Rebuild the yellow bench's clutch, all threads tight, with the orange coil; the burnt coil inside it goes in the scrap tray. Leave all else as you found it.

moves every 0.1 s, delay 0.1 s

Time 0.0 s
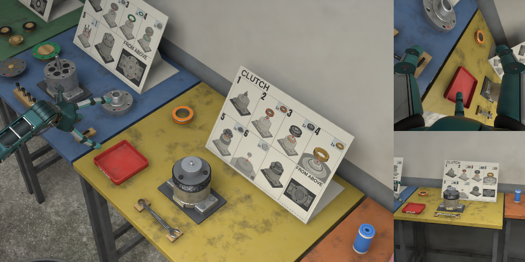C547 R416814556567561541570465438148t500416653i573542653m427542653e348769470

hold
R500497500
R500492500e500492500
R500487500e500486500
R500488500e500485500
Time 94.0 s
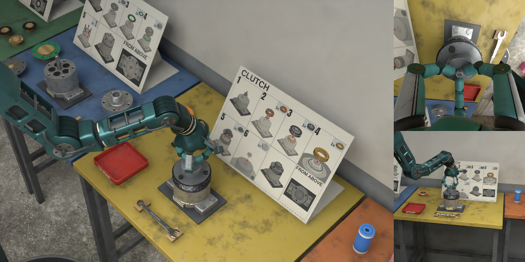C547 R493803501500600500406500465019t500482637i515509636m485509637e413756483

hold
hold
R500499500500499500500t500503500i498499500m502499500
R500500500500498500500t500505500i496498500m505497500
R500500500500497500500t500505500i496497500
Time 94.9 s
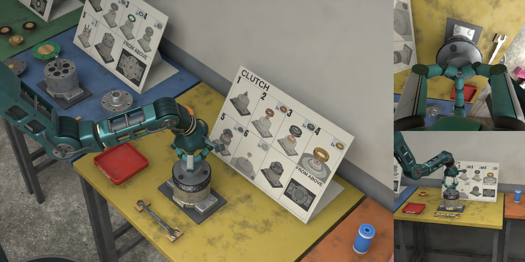C547 R493803501500600499413499451010t500487638i512507637m488507638e414756482

R501499499500455500500t500509494i490494492m511494491
R501498499500455500500t500508495
R501498499501458500500i491495493
R500498500501473500500
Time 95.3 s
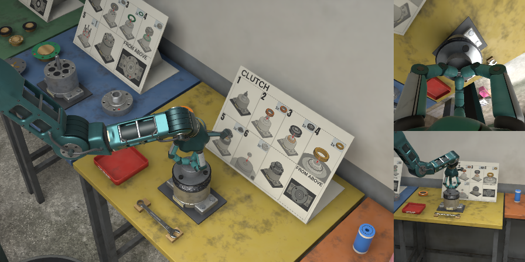C547 R493804501500600499460499409008t500487636i510506636m489506636e420752479

hold
hold
hold
hold
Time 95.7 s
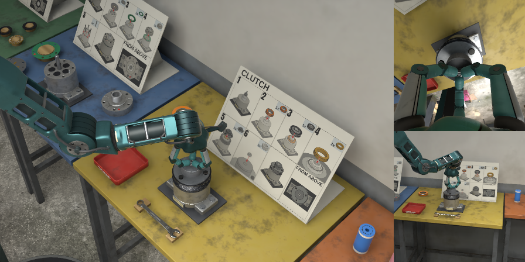C547 R493804501500600500483500402008t500487636i510506636m489506636e424749479

R500498499500501500500t500505497i494496496m507495495
R500498499500503500500t500502499i498499499m503498499
R500499499500504500500t500499500i501500500m499500500
R500499500500506500500
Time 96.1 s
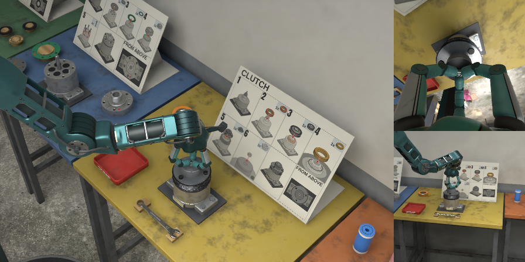C547 R493803501500600500480500402009t500487637i511506636m489506637e424749479

R500499500500520500500t500498499i502501499m499501499
R500500500499536500500t500498499i502501499m498501499
R500501500499544500500t500496500i503502500m497502499
R499500500500545500500t500497500
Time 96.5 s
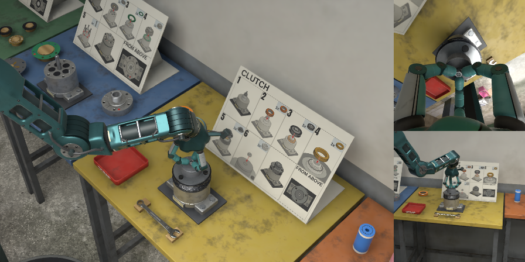C547 R493803501500600500446499416014t500484636i513507636m487508637e420752479

R499500500500545500500t500499500
R500500501500542500500
R500500501500527499500
R500500501i501501500
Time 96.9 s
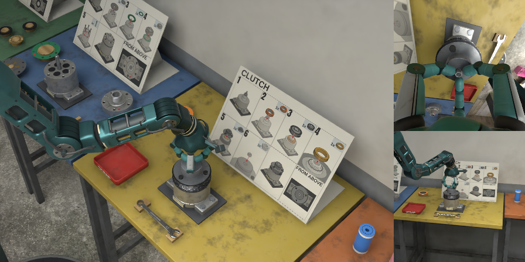C547 R493803501500600500407500462018t500482636i514508636m485509636e413756482

R500500500500502500500
R500500500
hold
Rt500502500i498499500m502499500
R500500500499498500500t500505500i496498500m504498500
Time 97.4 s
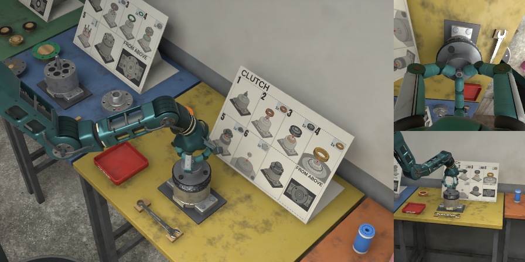C547 R493803501500600500406500466019t500483636i515509636m485509636e413756483

R500500500499497500500
R500500500500496500500t500504500i496498500m504498500
R500500500500493500500t500499500i496498500m499500500
R500500500500479501500i496498500
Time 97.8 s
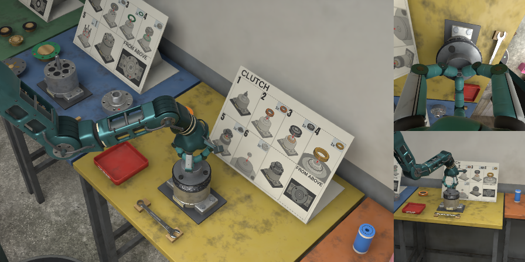C547 R493803501500600500407500463011t500487636i512507636m488507637e413756483

R499501500500463501500t500501499i499499499m503499498
R500501500501455500500t500505497i496498496m506496496
R500501501501453500500t500508496i493496494m509495494
R500501500500453500500
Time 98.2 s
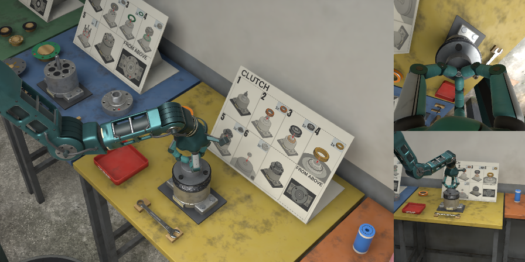C547 R493803501500600499433499426010t500486636i511506636m488507636e416754480

R500501500500453501500
R500501500500453501500
R500501500501453501500i493495494
R500501500501453500500
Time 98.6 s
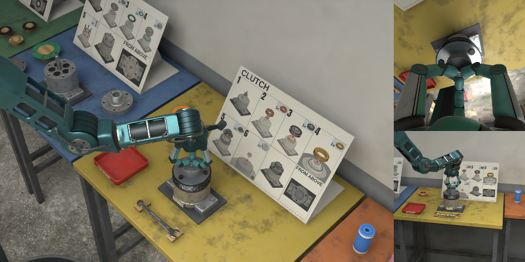C547 R493803501500600499495499400009t500487636i511506636m488507636e427747479

R500500500500456500500
R500498500500473500500
R500496500
R500493499500502500500t500504497i494496495m506496497
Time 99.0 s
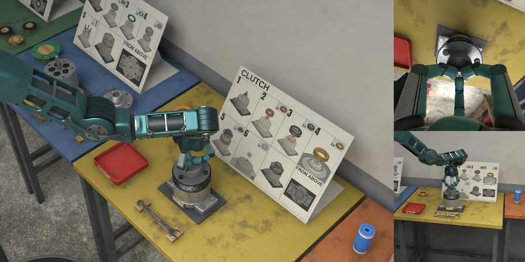C547 R493803501500600500551500414008t500488636i511506636m489506635e437737480

R500491499500508500500t500503498i495496496m504497498
R500490500500514500500i495496496m504497498
R500491501500516500500i495496496m504497497
R500495500500511500500i495496496m504497497
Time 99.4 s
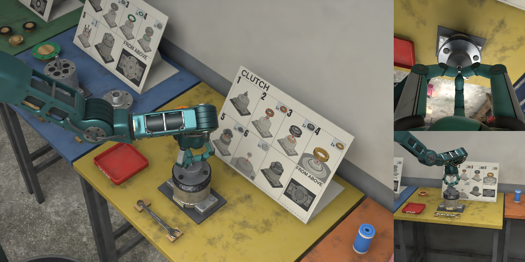C547 R493800501500600500542500409008t500488636i511506636m489506636e435739480

hold
R500500500
Ri496496496m504497497
R497500501500501500500i496496496m504497497
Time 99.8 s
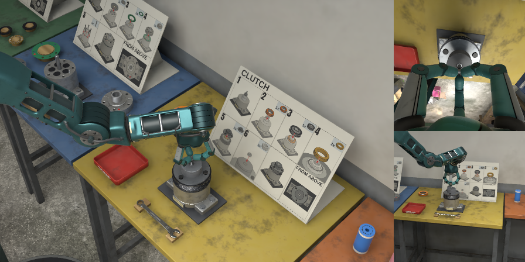C547 R493798501500600500533500406008t500488636i510506636m489506636e433741479

R480500504500503500500i496496496m504497497
R461500508499506500500i496496496m504497497
R450500511499507500500i495496496m505496497
R448500512500508500500t500504497i494495495m506496496
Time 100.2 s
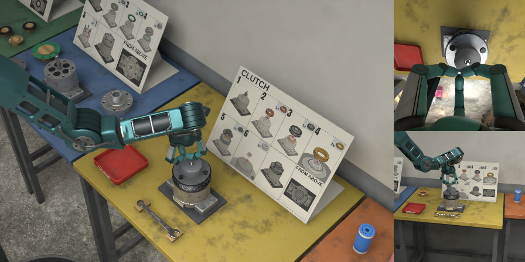C547 R485799502500600499529500404008t500488636i510506636m489506636e425748480

R450501511500508500500t500505497i494495495m506495496
R454504510500508501500i493494495m507495495
R461512508500508501500i493494495m507495495
R470521506500508501500i493494494
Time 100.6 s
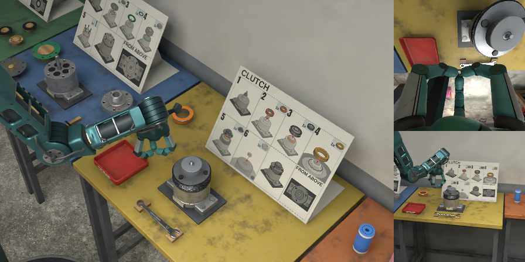C547 R464799507500600499517499402008t500488636i510506636m489506636e405760480

R481531504500507500500t500503498i496496496m504497497
R489539503501507500500i496496496m504497497
R495546501500508500500i496495495m505496496
R499549500500508500500t500504497i495495495m506496496
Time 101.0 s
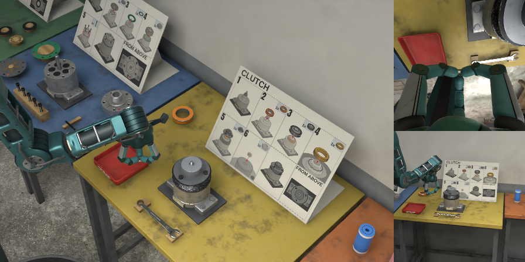C547 R455811510500600500506500400008t500488636i510506636m489506636e393764479

R500550499500508500500t500505497i494494495m506495495
R500548499500507499500i494494494m507495494
R500539499500505499500i494494494
R500529500501503499500t500505496i494494494
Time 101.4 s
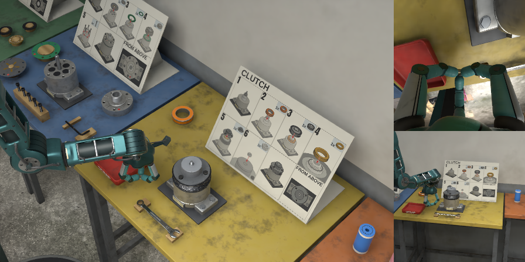C547 R455832509499600499495499400008t500488636i510506636m489506636e390764479

R501519500501502499500i494494494
R500513500i494494494
Rt500503498i496495496m504497497
Ri496495496m504497497
